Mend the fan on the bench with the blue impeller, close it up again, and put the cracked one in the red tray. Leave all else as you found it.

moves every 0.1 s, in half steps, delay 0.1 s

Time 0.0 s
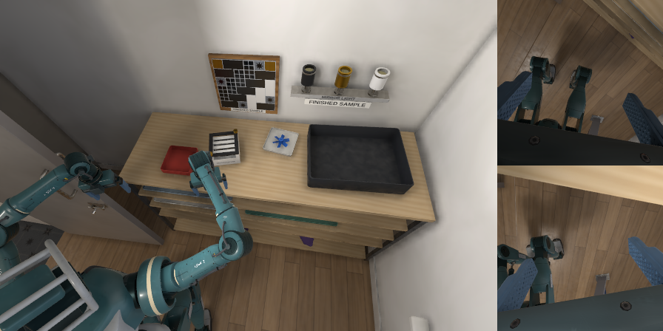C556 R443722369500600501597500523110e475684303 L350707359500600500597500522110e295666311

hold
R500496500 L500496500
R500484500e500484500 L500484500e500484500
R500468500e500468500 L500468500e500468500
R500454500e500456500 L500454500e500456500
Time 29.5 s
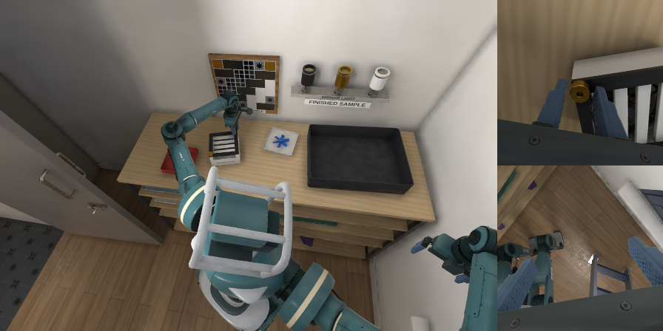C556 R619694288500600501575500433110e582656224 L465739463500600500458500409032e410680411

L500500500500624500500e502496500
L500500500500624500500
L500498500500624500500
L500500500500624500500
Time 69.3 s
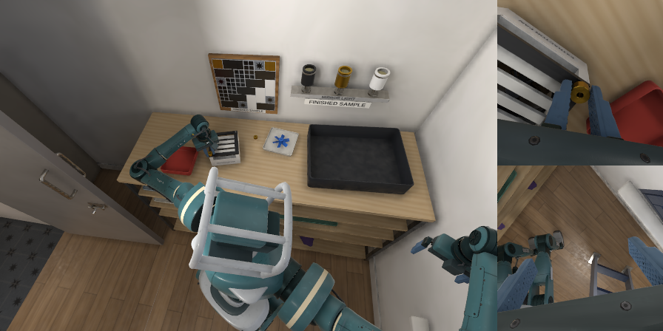C556 R619694288500600501575500433110e582656224 L434739428500600500416500445022e377702382

L500502502500376500500
L500502502500376500500e500502500
L500502502500376500500
L498502502500384500500e498504498
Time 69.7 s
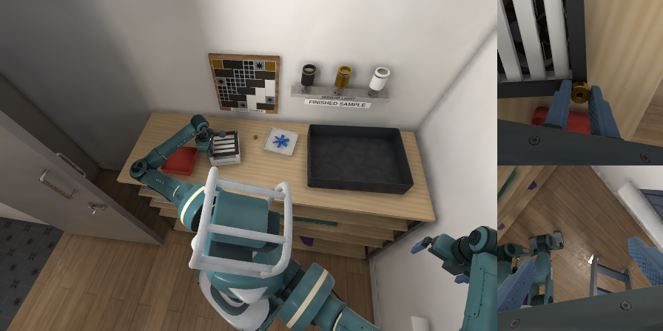C556 R619694288500600501575500433110e582656224 L434739428500600500489500401022e377702383

L498502502500424500500
L498502500500468500500
hold
hold
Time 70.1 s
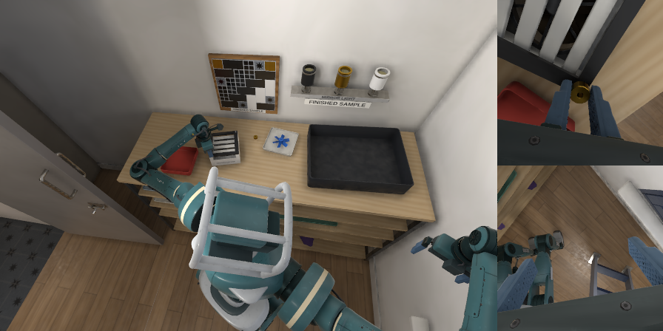C556 R619694288500600501575500433110e582656224 L434739428500600500534500406022e377702382

L500502500500502500510
hold
hold
L500500500500500500500
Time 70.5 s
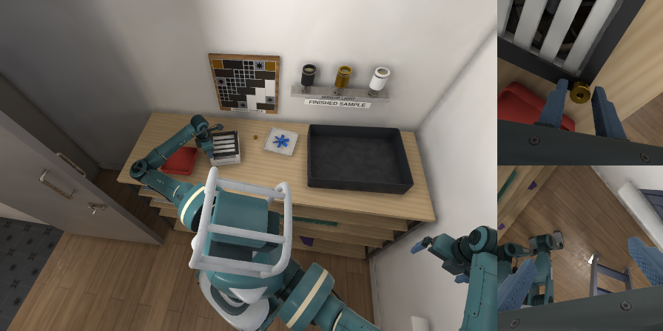C556 R619694288500600501575500433110e582656224 L434739428500600500534500406032e377702382

L500500500500506500500
L500498500500544500500
L500498502500584500500e500502500
L500498500500606500500
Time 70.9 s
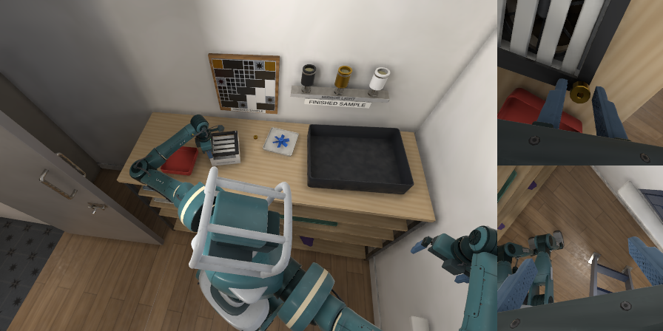C556 R619694288500600501575500433110e582656224 L434739428500600500514500401032e377702382

L500500500500608500500
L500502500500610500500e500502500
L500500500500610500500
L500500500500610500500
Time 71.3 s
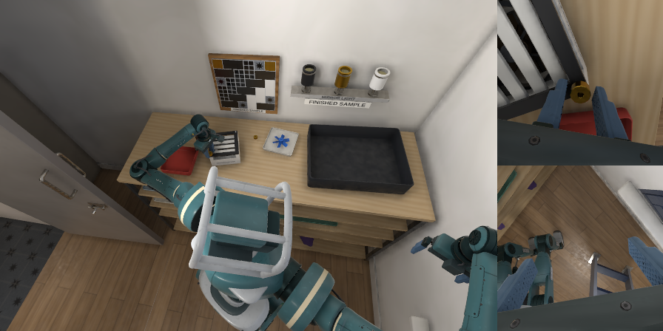C556 R619694288500600501575500433110e582656224 L434739428500600500441500420032e377702383

L500500500500610500500e502500502
L500500500500610500500
L500500500500610500500
L500500500500610500500e500500500
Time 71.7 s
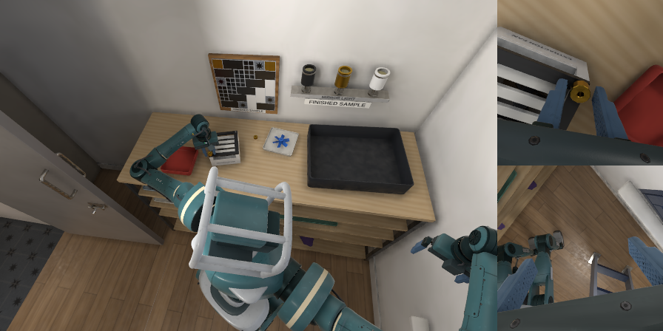C556 R619694288500600501575500433110e582656224 L434739428500600500401500485032e377702383

L500500500500610498500
L500500500500610498500
L500500500500610500500e500502500
L500500500500610500500
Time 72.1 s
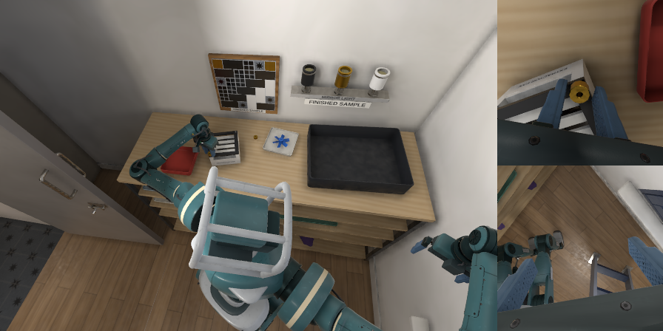C556 R619694288500600501575500433110e582656224 L434739428500600500420500559032e377701382

L500500500500602500468
L500500500500566500500
hold
L500500500500504500500
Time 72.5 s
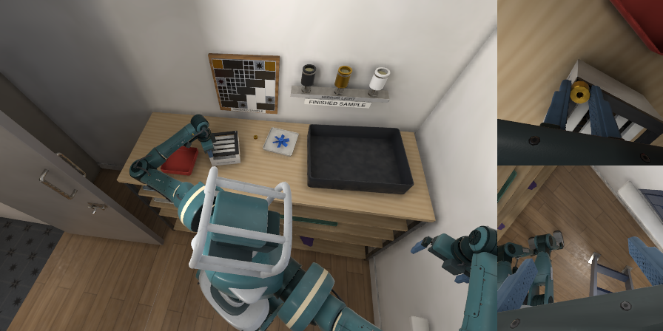C556 R619694288500600501575500433110e582656224 L434739428500600500466500594022e377701383

L500500500500492500500
L500500500500452500500e498506498
L500502500500408500500
L500502500500384500500
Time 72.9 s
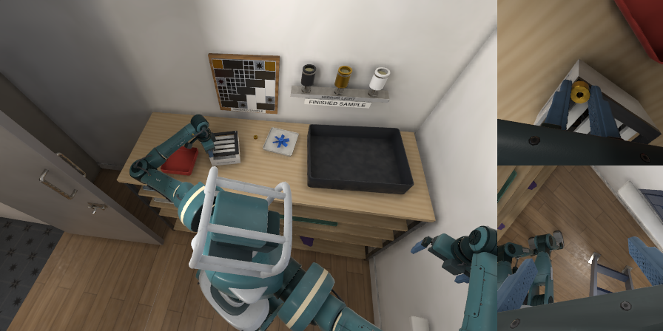C556 R619694288500600501575500433110e582656224 L434739428500600500446500584021e377702383

L500502500500380500500e498504498
L500502500500378500500
L500502500500378500500
L500502500500380500500e498502498
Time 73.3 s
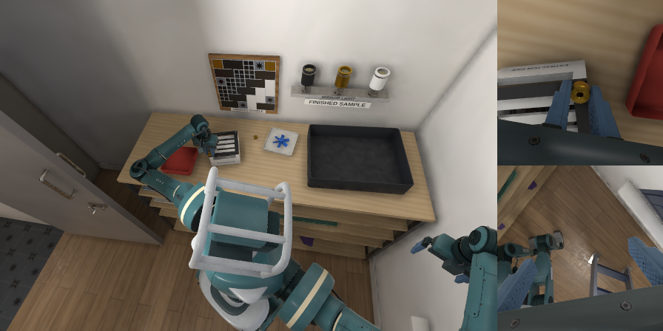C556 R619694288500600501575500433110e582656224 L434739428500600500401500514021e377702382

L500502500500380500500
L500502500500378500500e504502503
L500502500500378502500
L500502500500378500500e504504503
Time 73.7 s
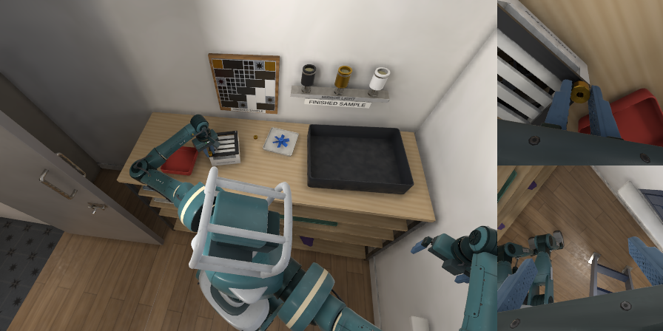C556 R619694288500600501575500433110e582656224 L434739428500600500425500434021e377702382

L500502500500380500500
L500502500500380500500
L500500500498386500500e502498502
L500496500500426500500
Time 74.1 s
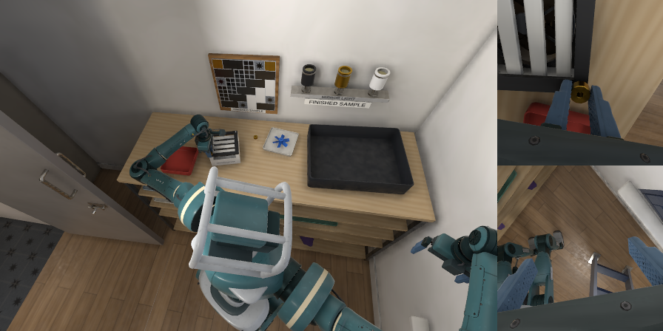C556 R619694288500600501575500433110e582656224 L434739428500600500500500400021e377702382

L500492502500470500500
hold
hold
hold
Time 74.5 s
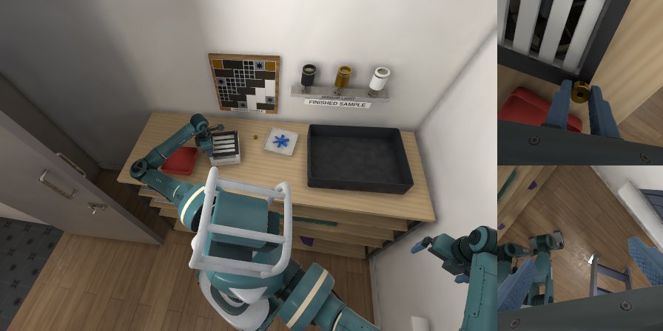C556 R619694288500600501575500433110e582656224 L434738428500600500523500403021e377702383

L498482498500502500500
L497466493500508500500
L487474478500526500500
L474500457500546500500e476506458
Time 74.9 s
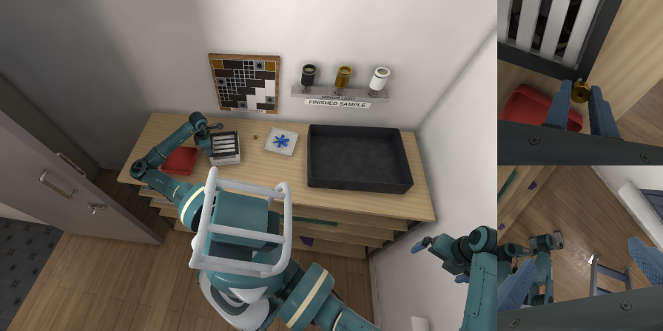C556 R619694288500600501575500433110e582656224 L434733427500600500519500402021e377702383

L459532439500564500500e459502423
L452556430500576500500e453492399
L453574428500578500500e462496395
L458584435500572502500e473504403
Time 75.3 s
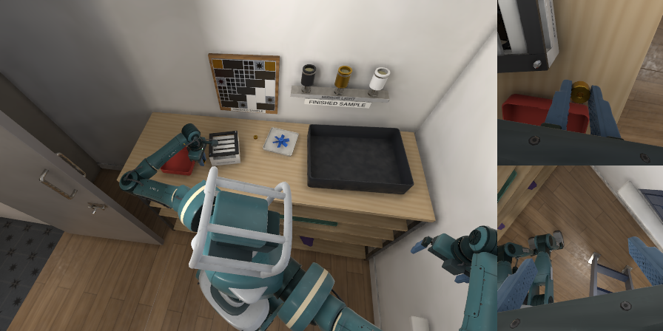C556 R619694288500600501575500433110e582656224 L425741415500600500472500404021e370702369

L469586453500554500500
L480580471500534500500
L492562487500516500500
L499540496
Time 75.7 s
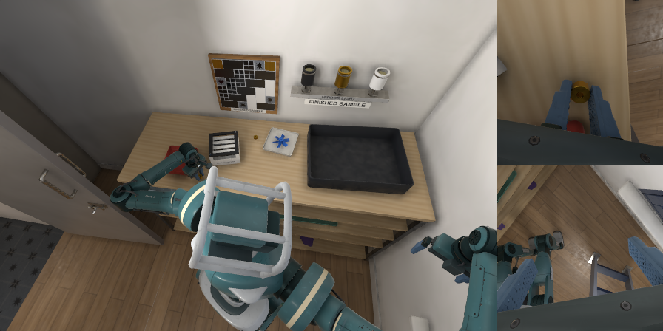C556 R619694288500600501575500433110e582656224 L419759406500600500442500419021e366702353

L500518500
hold
hold
L500502500500500500510
L500502500500500500509
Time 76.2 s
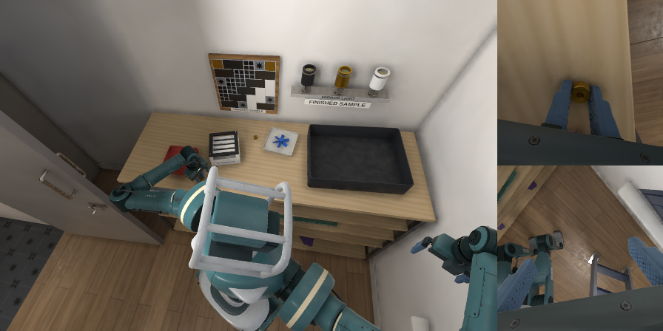C556 R619694288500600501575500433110e582656224 L420762406500600500441500419021e366701353

hold
hold
L500486500e502506500
L502464500e500508498
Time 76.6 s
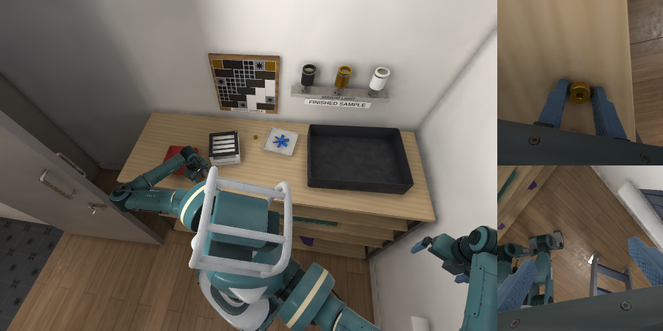C556 R619694288500600501575500433110e582656224 L420762406500600500441500419030e366701353

L505436505500502500500e503506509
L512410512500506500500e504498527
L525398524500512500500e506480552
L537400536498520500500e514456577
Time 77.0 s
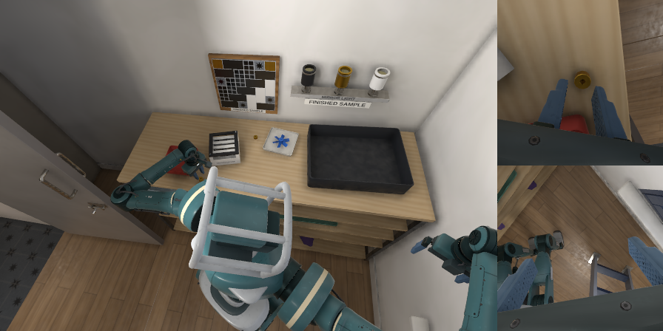C556 R619694288500600501575500433110e582656224 L421750407500600501439501421030e366702355

L553414551498530500500e525450597
L569434565500536500500e539464611
L580456573500542500500e554478618
L585476578500544500500
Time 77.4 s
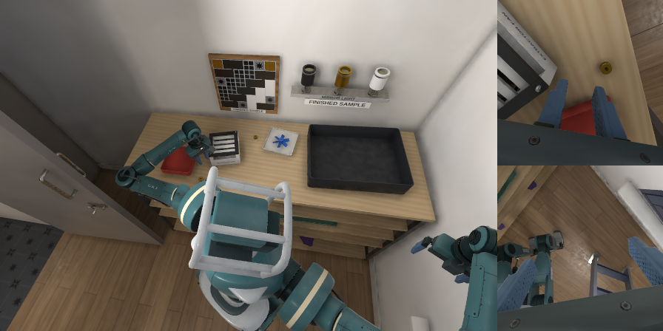C556 R619694288500600501575500433110e582656224 L431732416500600500425500434030e371694373

L586488582500546500500
L586498582500546500500
L587502580502546500500
L585506580502546500500
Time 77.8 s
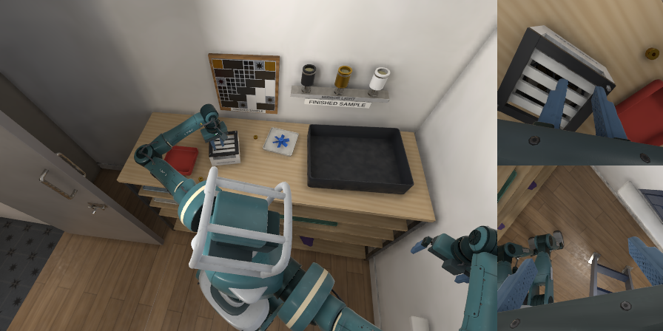C556 R619694288500600501575500433110e582656224 L448728433500600499408500461030e386691395

L574508570502540500500
L556512555502530498500
L533510536502520498500e533496519
L514506516e511492506
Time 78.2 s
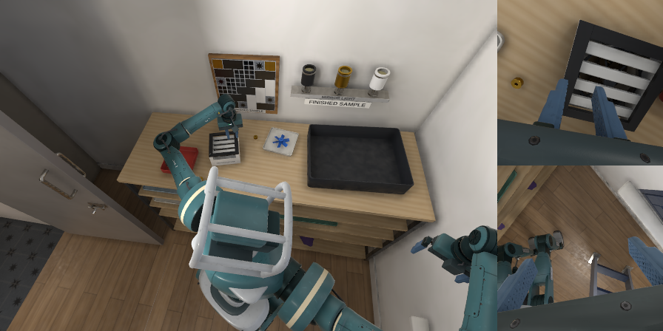C556 R619694288500600501575500433110e582656224 L464730447500600500401500488030e401690408

hold
hold
hold
L498522498
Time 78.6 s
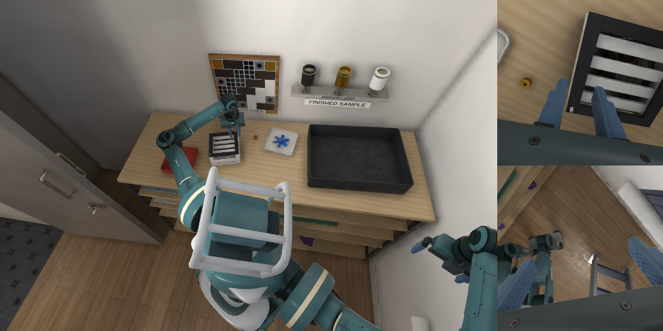C556 R619694288500600501575500433110e582656224 L466730449500600500400500493030e403689409

L499542496
L500546488
L501534482
L501524480
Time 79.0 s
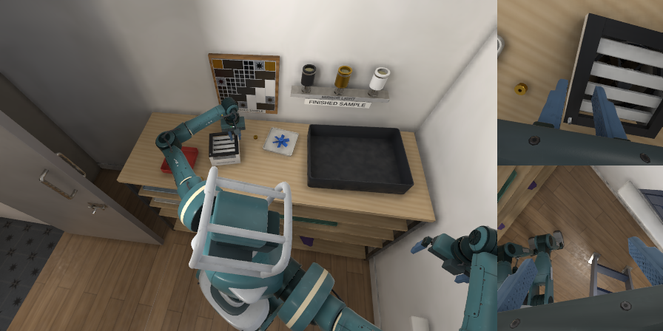C556 R619694288500600501575500433110e582656224 L466737448500600500400500492030e402691408

L501520484
L501514492
L500508498500500500470
L500504500
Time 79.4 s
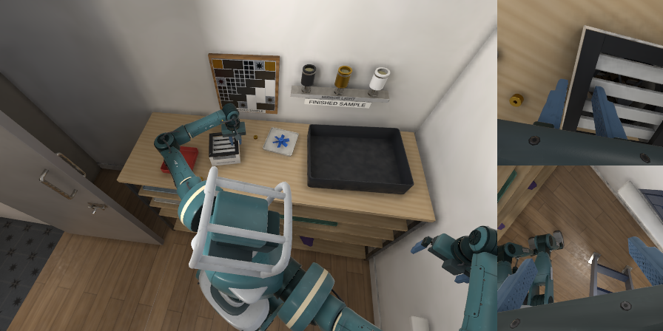C556 R619694288500600501575500433110e582656224 L466741444500600500400500492030e400692407

hold
L500502500
hold
hold
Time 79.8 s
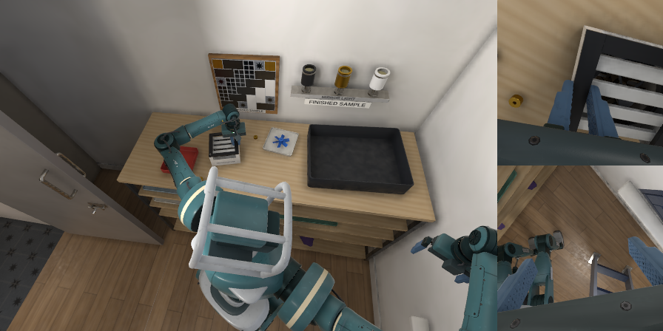C556 R619694288500600501575500433110e582656224 L466742444500600500400500492018e400692407

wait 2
L500476500
L500454500
L495446503500502500500
L487456508
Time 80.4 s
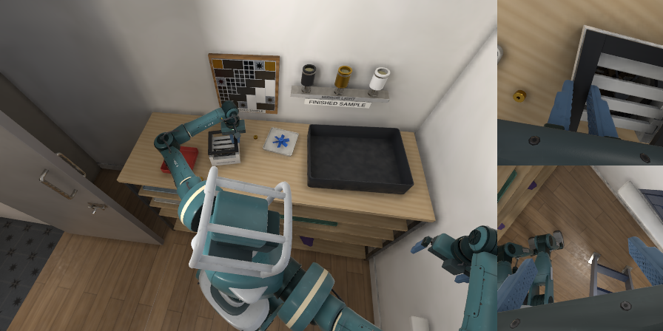C556 R619694288500600501575500433110e582656224 L466736444500600500400500492018e401691407

L463476527500506500500
L436490545500508500500
L412500559500512500500
L400502567500514502500
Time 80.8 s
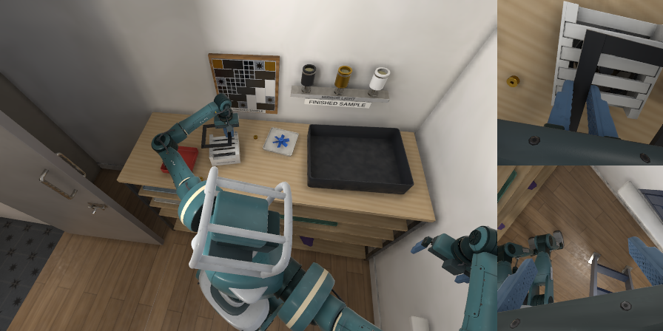C556 R619694288500600501575500433110e582656224 L457731451501600500400501497018e399690406

L396504571500514502500
L398508571500514500500
L398526569502514500500
L405548564502514502500
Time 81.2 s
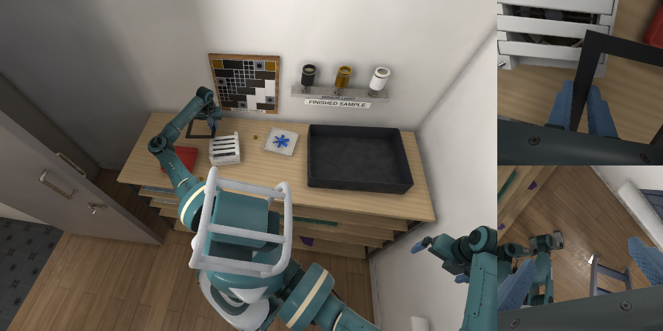C556 R619694288500600501575500433110e582656224 L436733466501600499400501508018e395691404

L423574553502512502500
L441594541502508502500
L464600525
L482594513502502500500
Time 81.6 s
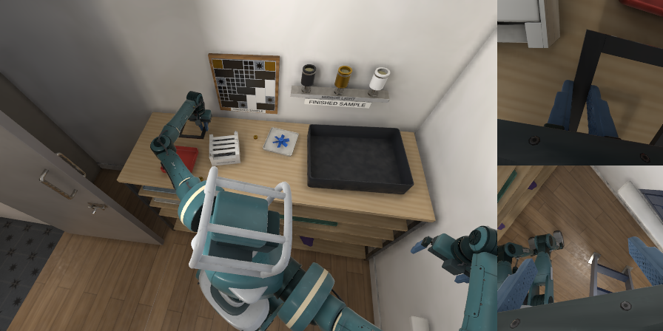C556 R619694288500600501575500433110e582656224 L420749476500600499401500515018e397693404

L495570505502502500500
L498546502
L500522500
hold
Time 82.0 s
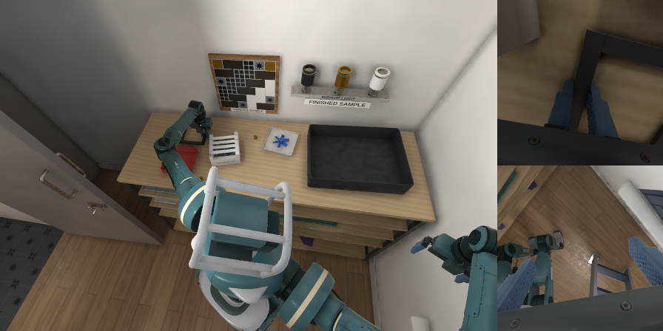C556 R619694288500600501575500433110e582656224 L419762477500600500401500516018e398696405

hold
hold
L502502500500500500510
L502502500500500500508
hold
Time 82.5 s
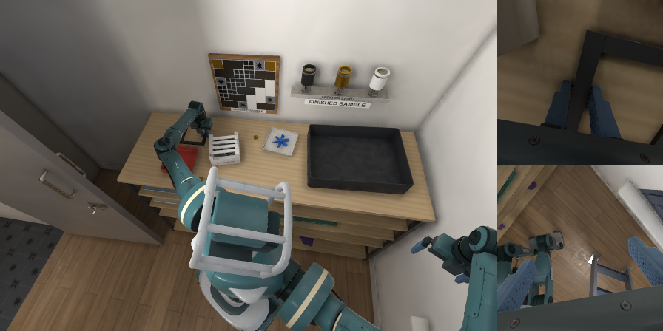C556 R619694288500600501575500433110e582656224 L419762477500600500401500516026e398696405

L500500500
L500486500
L500464498500502500500
L507434493500508500500
L517408482500516500500
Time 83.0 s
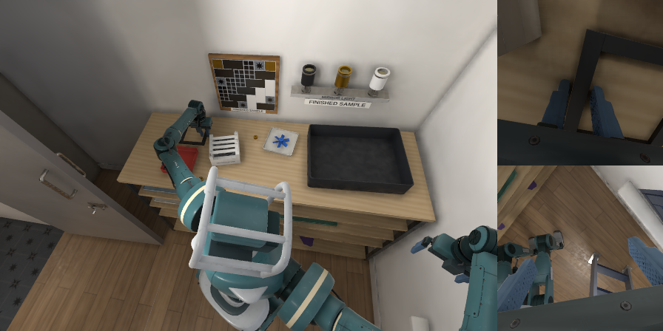C556 R619694288500600501575500433110e582656224 L419759477500600500401500516026e398695405

L532400466500530500497
L547410447498548500500
L562434429498564500500
L572458416498576500500
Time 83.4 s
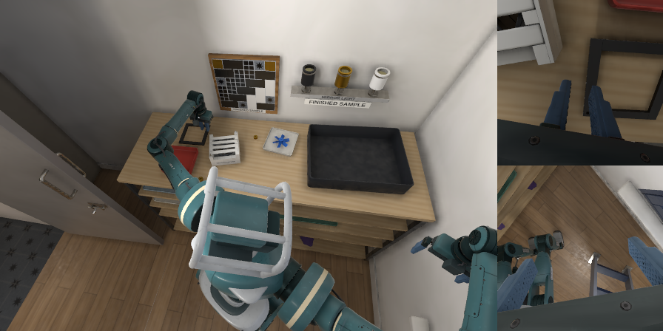C556 R619694288500600501575500433110e582656224 L425740470500600500407500537023e393692402

L579478411498582500500
L581494408498584500500
L581506408498584500500
L581514408498584500500
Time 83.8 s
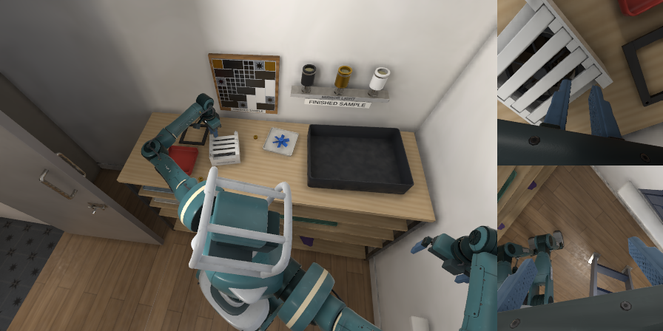C556 R619694288500600500575500433110e582656224 L440734452500600501441499581023e389691398

L571524420498572500500
L552536441498552500500
L532534465496532499500
hold
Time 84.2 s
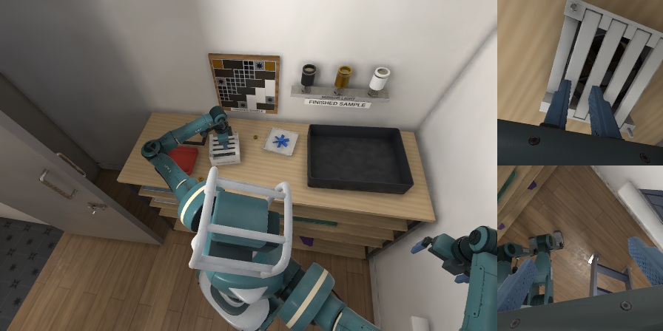C556 R619694288500600501575500433110e582656224 L454738436499600501487499599023e389692399

hold
L500500500
hold
L500504500
L498508500
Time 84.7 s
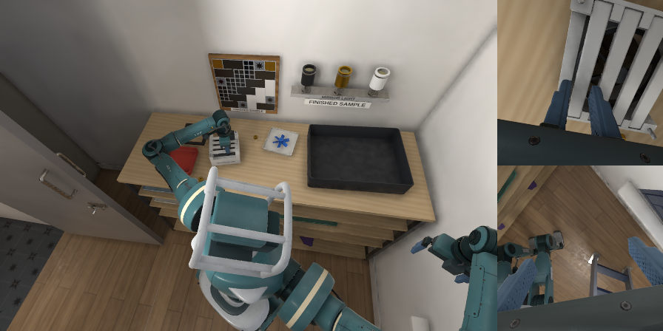C556 R619694288500600501575500433110e582656224 L456740434500600500493500600023e390692399

L498512500
L500514500502500498500
L500512500
L500508500500500500500
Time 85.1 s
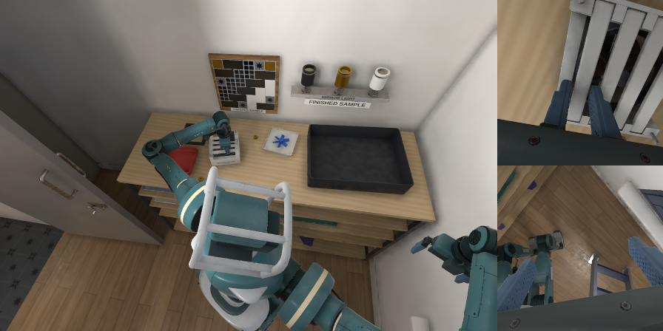C556 R619694288500600501575500433110e582656224 L456743434500600500493500600023e389692399

L500506500500500500477
L502504502
L500504502
hold
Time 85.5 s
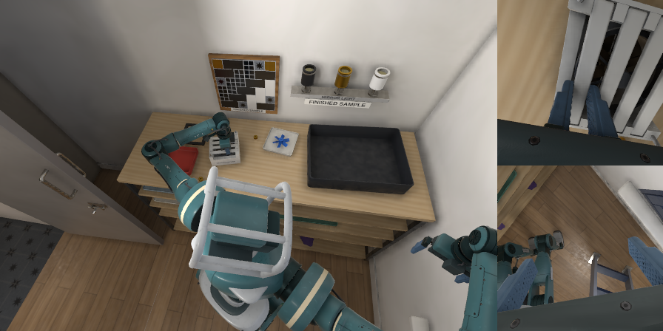C556 R619694288500600501575500433110e582656224 L456744435500600501493499600017e389692398

hold
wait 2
L500478500
L500454500
L507446497
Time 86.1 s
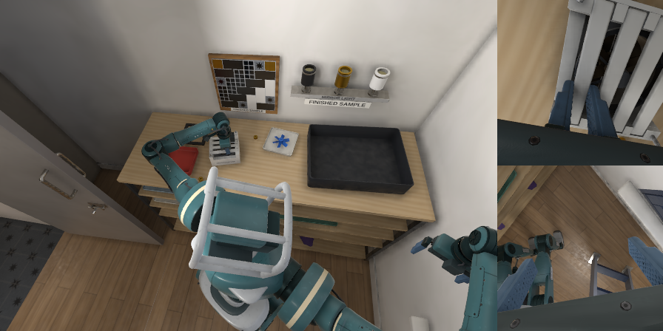C556 R619694288500600501575500433110e582656224 L456743435500600501493500600017e389692399

L516458490500502500500
L541478474498506500500
L563500457498510500500
L584522442500512502500
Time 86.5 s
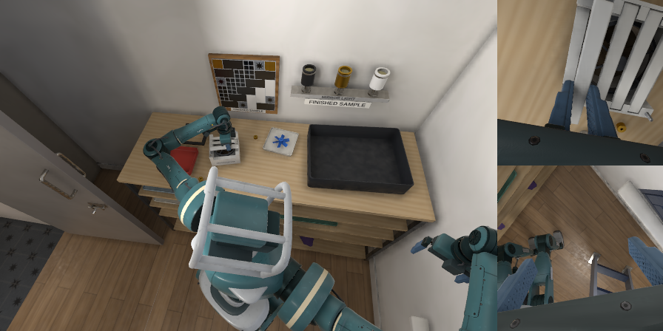C556 R618694288500600501575500433110e582656224 L459734432501600500494500600017e392692401

L593540436500514500500
L595550436500514500500
L593556436500514498500e573516540
L591560437500514498500
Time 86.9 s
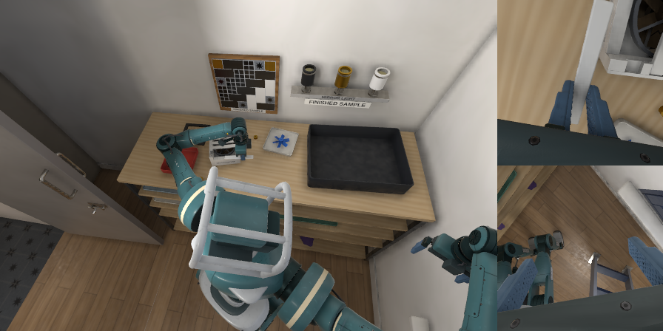C556 R619694288500600501575500433110e582656224 L478741420500600500504500600017e404695409

L588562441500514498500
L575566449498512500500
L559564459500510500500
L534552477
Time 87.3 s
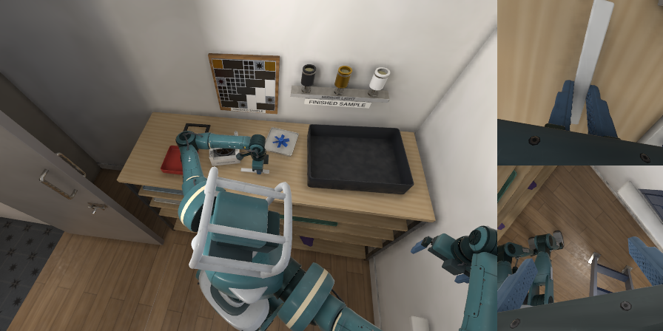C556 R619694288500600501575500433110e582656224 L495754407500600500514500599017e420700416

L513536492
L500520500
hold
hold
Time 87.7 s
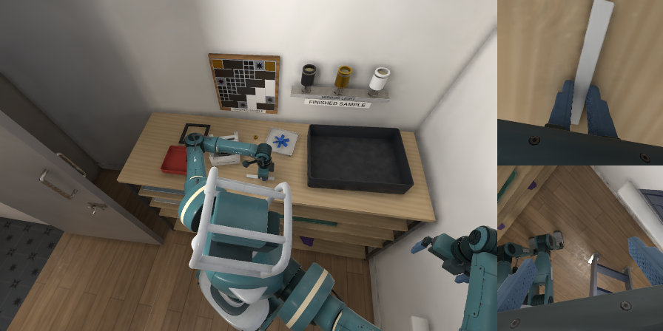C556 R618694288500600501575500433110e582656224 L500762404500600500516500599017e425704416

hold
L498504500500500500510
L500504500500500500508
L500500500
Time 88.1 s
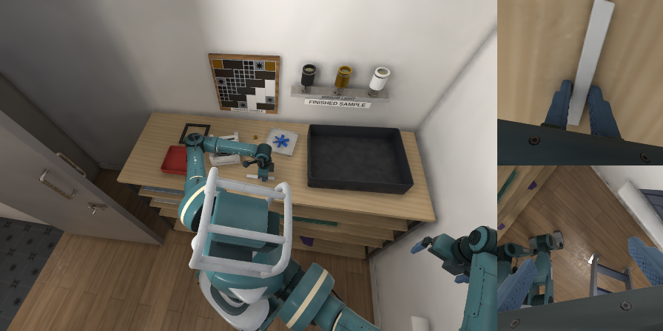C556 R619694288500600501575500433110e582656224 L500762404500600501516499599025e425704416

hold
L500488502
L497464504
L489436508500498500500
L475416520500496500500
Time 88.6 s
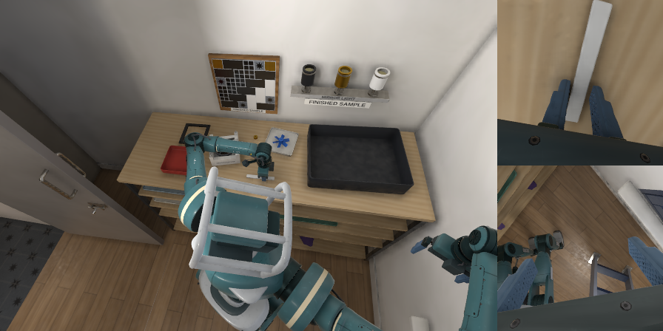C556 R619694288500600501575500433110e582656224 L500759404500600500516500599025e425703417

L456414536500494500497
L437428553498490500500
L423450565498488500500
L414470573500488500500
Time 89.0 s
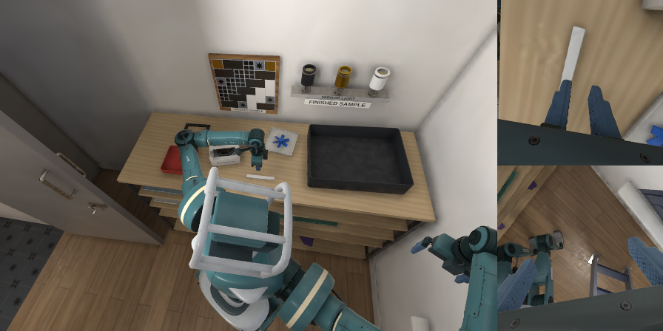C556 R619694288500600501575500433110e582656224 L491743411500600500511500599022e416697415

L409486575502488502500
L409496575500486502500
L409502575500486500500
L409504575500486500500
